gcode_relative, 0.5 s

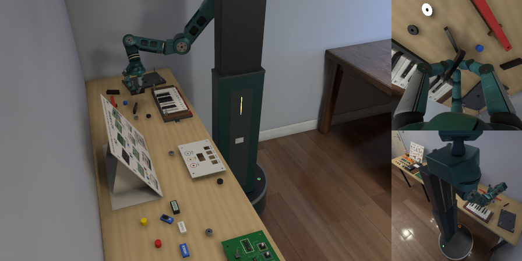R 136 465 108, 1 10 -99, 97 25 3, 11, tips 0 -16 152, 11 6 151, -11 7 150. Base. Camera -1487 610 954, 79 -22 -58, -30 -95 -3

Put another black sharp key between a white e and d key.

G91 G1 X8.0 Y-30.7 Z3.6 A19.6 B-21.4 C22.8 S0.0
